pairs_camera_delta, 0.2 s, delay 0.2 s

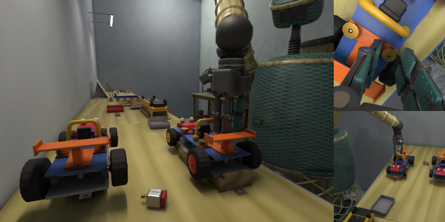R 162 40 481, 0 98 18, 81 -10 58, 32. Camera 246, 0 -98 -18

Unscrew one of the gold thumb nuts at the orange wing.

position x=+0 y=+9 z=+2
